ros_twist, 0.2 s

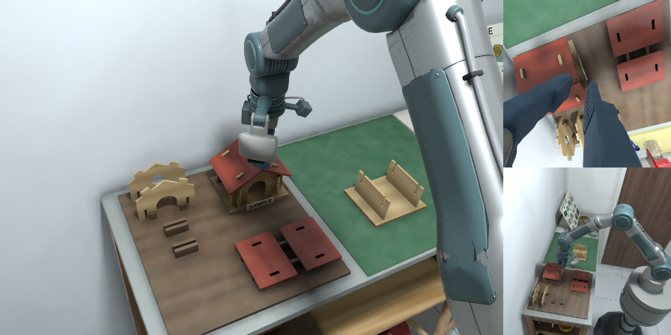R 621 132 157, 0 -1 -100, -95 31 -1, 23. Base. Camera -72 282 778, 73 -13 -67, -14 -99 5

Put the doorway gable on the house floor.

twist: {linear: {x: 0.008, y: 0.172, z: 0.000}, angular: {x: -0.01, y: 0.00, z: 0.70}}
gripper: {position: 0.023}
cmd_vel: {linear: {x: 0.000, y: 0.000}, angular: {z: 0.00}}
